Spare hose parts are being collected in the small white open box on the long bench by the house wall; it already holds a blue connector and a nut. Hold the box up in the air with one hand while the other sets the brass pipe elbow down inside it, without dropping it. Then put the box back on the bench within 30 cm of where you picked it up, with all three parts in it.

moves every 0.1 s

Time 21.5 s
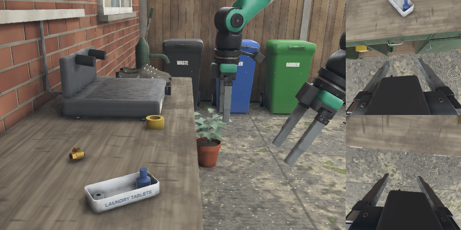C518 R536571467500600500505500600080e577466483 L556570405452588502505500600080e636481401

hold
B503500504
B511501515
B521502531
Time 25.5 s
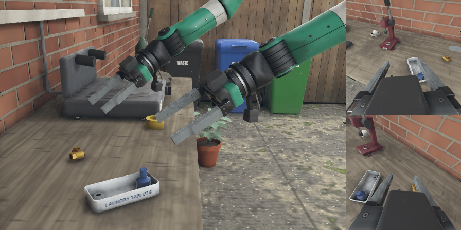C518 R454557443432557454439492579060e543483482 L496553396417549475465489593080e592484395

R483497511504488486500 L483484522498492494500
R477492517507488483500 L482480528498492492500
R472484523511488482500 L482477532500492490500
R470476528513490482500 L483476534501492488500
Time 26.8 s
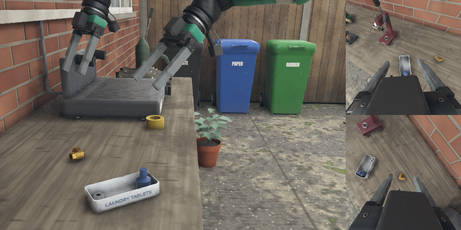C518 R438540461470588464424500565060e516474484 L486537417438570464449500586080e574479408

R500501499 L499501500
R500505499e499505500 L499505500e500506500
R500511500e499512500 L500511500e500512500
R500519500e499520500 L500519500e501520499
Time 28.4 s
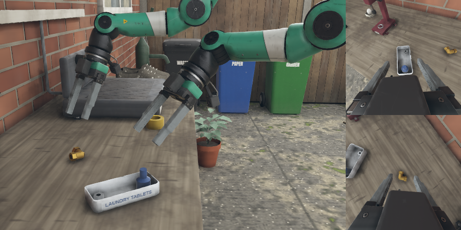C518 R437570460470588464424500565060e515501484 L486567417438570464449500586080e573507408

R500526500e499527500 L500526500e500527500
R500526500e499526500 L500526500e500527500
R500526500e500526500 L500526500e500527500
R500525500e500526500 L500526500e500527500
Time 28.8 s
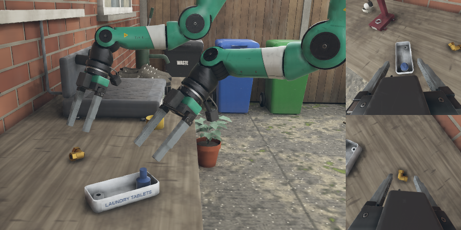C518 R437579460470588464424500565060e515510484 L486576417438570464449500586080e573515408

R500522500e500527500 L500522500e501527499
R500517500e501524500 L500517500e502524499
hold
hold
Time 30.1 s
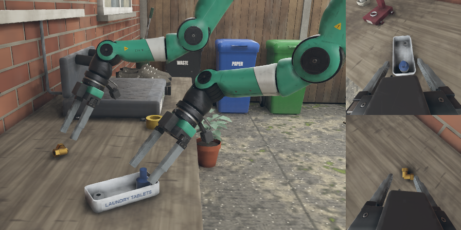C518 R428584465455583466439500580060e514517485 L483588415438570464449500586080e569522409

R483521505496510504500 L495516496
R490526502 L495515497
R495527501 L496514497
R498522500 L496511498
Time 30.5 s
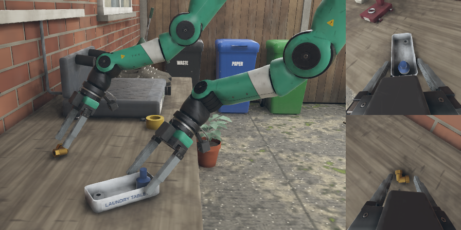C518 R424592466450580467446501584060e508513486 L481593414438569463449500586080e565520411

R500517501 L498508499
R501509501501501500500 L499505500
hold
hold
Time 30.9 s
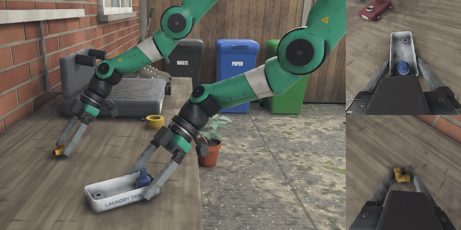C518 R424596466449580468447500585060e504510486 L481595414438569464449500586080e563519412

hold
hold
R500501500500500500460 L500500500500500500484
R500501500500500500460
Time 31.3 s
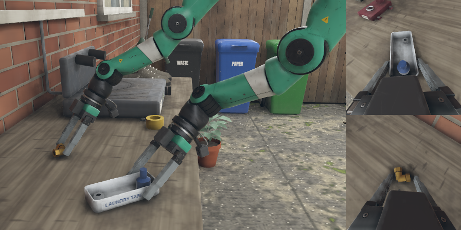C518 R424596466449580468447500585060e504510485 L481595414438569464449500586079e563519412

R500500500500500500460
R500500500500500500460
R500500500500500500460 L500500500500500499491
R500501500500500500490
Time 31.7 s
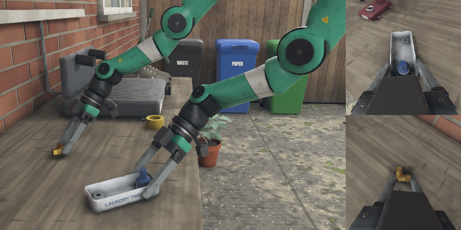C518 R424596466449580468447500585041e504510485 L481595414438569464449500586068e563519412

R500500500500500500490
R501500500500500500490 L500500500500500500500
L500501500500500500504
hold
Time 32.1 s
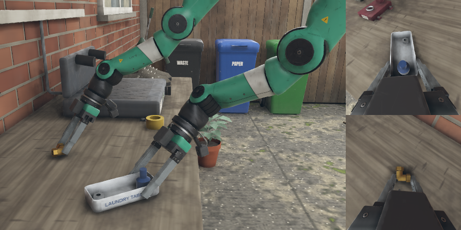C518 R424596466449580468447500585040e504510486 L481595414438569463449500586068e563519412

R500501499
L500500500
hold
hold
hold
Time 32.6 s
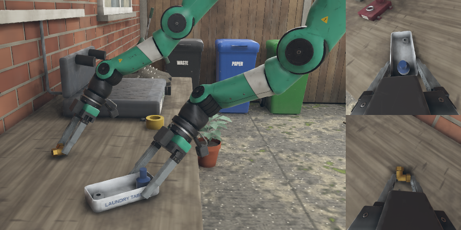C518 R424596466449580468447500585040e504509486 L481595414438569463449500586069e563518412

R500497499 L500496499
R500493499500499500500 L499492500
R502485497500497500500 L499484500500501500500
R505479495500494500500 L499478502500502500500
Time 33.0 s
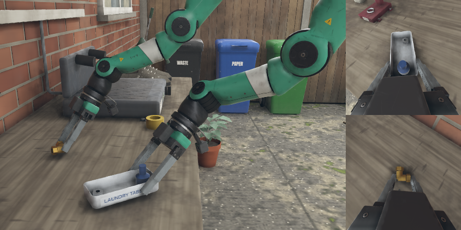C518 R424593465450580467446500584040e506512485 L480592414438570464450500586068e565520411

R512475490500490500500 L500469504500505500500
R519473485500485500500 L501463506500508500500
R525471480500481500500 L503460509500511500500
R530469477500478500500 L504461511500514500500
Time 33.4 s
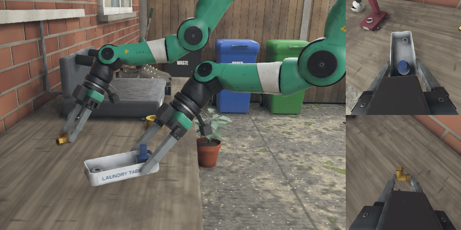C518 R430584460456581460433500574040e515517485 L481580416435570470458500591068e572523407

R533467475499476500500 L504466513500517500500
R536465473499475500500 L504471515500519501500
R539464471499475499500 L504477516500520501500
R542464470499475499500 L504481516500520501500
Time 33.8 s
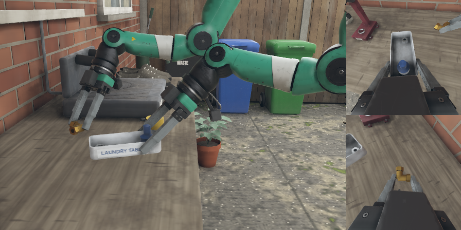C518 R442572451469581450415500553040e521521484 L483571421430570485479500598068e579526403

R545465468499475499500 L503487514500518501500
R546466466499475500500 L503491512500515501500
R549469463500475500500 L502495509500511501500
R550472461499475500500 L502497507500508501500
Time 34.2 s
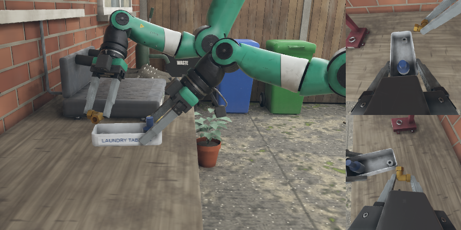C518 R457561440483581443404500528040e525522482 L484568425428570497495500600069e582527400

R550476461499476499500
R548479464499477499500
R540484470499481500500 L500500500500501500500
R531489477499485500500
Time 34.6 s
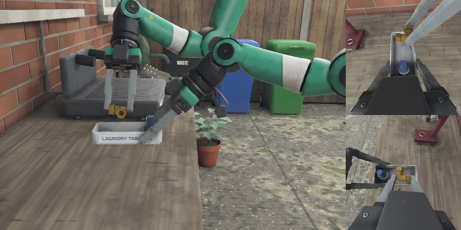C518 R472555429497581441400500504040e528523479 L484568426428569499498500600068e583527400

R519494486
hold
hold
R500499499
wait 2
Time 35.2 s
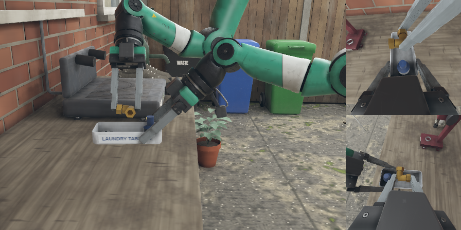C518 R475554426501580440400500499040e528523478 L484568425428569499498500600068e583527400

R499505500
R499511500
R499518500
R500522500
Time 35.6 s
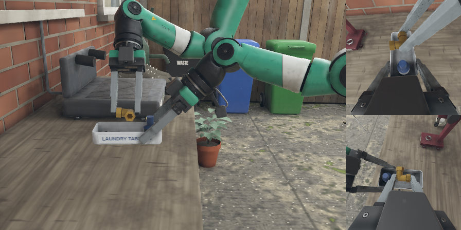C518 R475557426501580440400500499040e529524478 L484568425428569499498500600068e583527400

R500523500
R500521500
R500518500
R500515501
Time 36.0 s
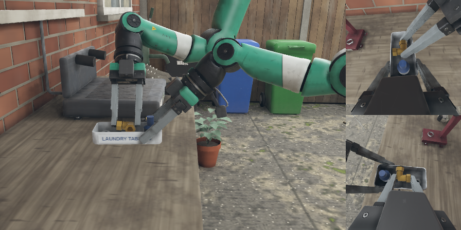C518 R475564426501580440400500499040e531524479 L484568425428569499498500600068e583527400

R500512500
R500509500
hold
hold
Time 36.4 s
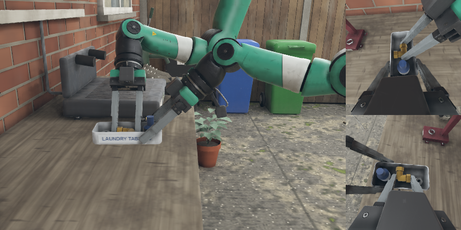C518 R475567426501580440400500499040e531524479 L484568425428570499498500600068e583527400

hold
hold
R500500500500500500510
R500500500500500500508
hold
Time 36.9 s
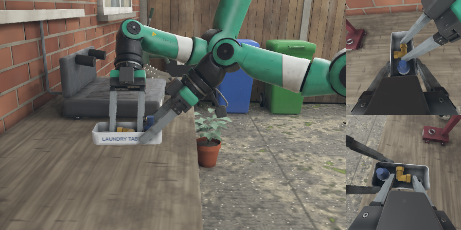C518 R475567426501580440400500499050e531524479 L484568425428570499498500600068e583527400

hold
R500498500
R500493500
R500485501
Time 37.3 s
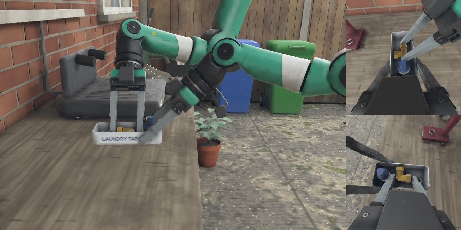C518 R475567426501580440400500499048e531524479 L484568425428570499498500600068e583527400

R500475501499500500500 L499500499500499500500
R499469505496500500500 L499504496500498500500
R499467512492500499500 L497510492500496500500
R499469520487500499500 L497519488500494501500
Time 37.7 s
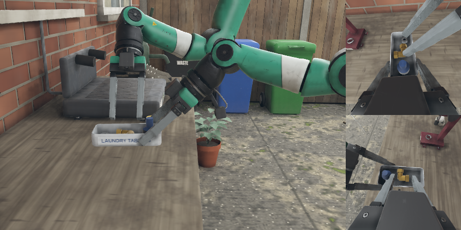C518 R475558427500578437400500499048e530524479 L484569424428570498496500600068e582527400

R499471527483499499500 L496528485500492501500
R499476528482499499500 L496537485500492501500
R499481524484500499500 L497543488499493500500
R499487517489500500500 L498544491500495500500
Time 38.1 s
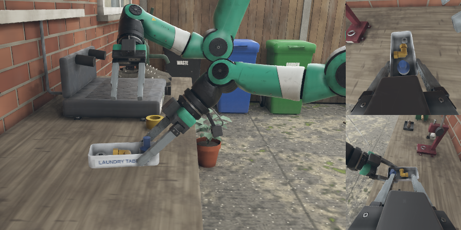C518 R474549436501565424400500499048e531524485 L482580420428569491488500599068e581526400

R500493509494500500500 L500542495500497500500
L501534497
L501526499
L501517500
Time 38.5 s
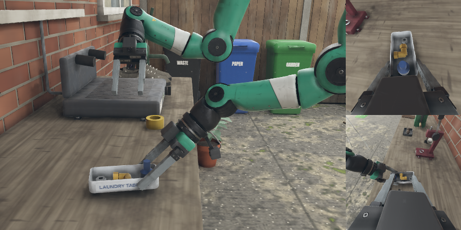C518 R475547438501561420400500499048e531525486 L482593418428569489485500599068e577525402

L501511501
L501506500
hold
hold
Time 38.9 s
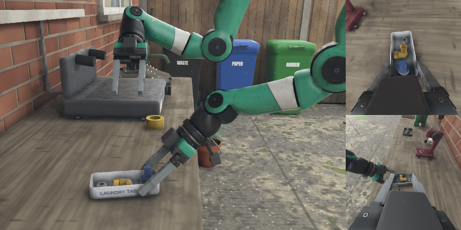C518 R475547438501561421400500499048e531525486 L482595418429569490485500599068e576525403

hold
L500501500500500499512
hold
hold
L500500500500500500500
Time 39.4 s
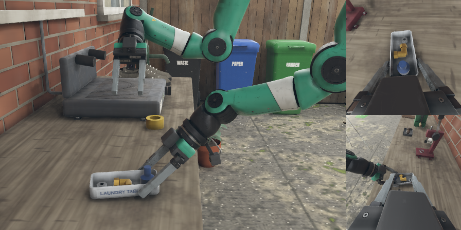C518 R474547438501561421400500499048e531525486 L482596418429570490485500599080e576525403

L502496500
L507489501
L515479503
L524468505
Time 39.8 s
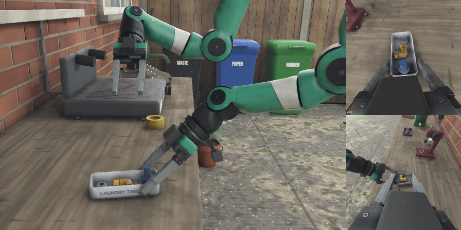C518 R474547438501561421400500499048e531525486 L484593419429569489485500599080e579526401

L530459506
L534453506
L533455505
L528463504
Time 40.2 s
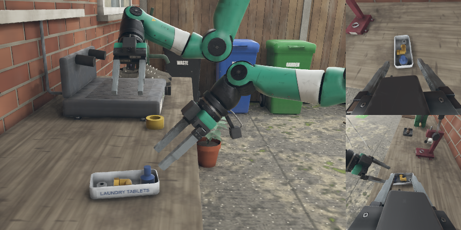C518 R475547438501561420400500499048e531525486 L494578420429570490485500599080e590528397

L519475503
hold
L503494501
hold
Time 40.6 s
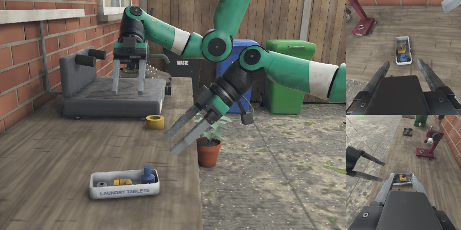C518 R474547438501561421400500499048e531525486 L499572421429570490485500599080e594528395

hold
hold
hold
hold
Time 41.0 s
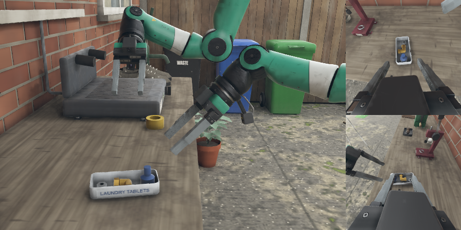C518 R474547438501561421400500499048e531525486 L499572421429569489485500599080e594528395

hold
hold
hold
hold
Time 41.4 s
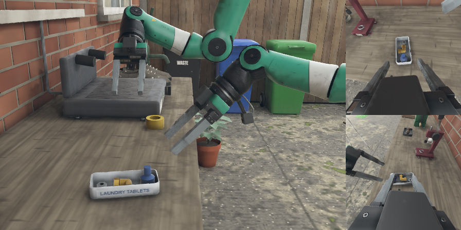C518 R474547438501561421400500499048e531525486 L499572421429569489485500599080e594528395

done
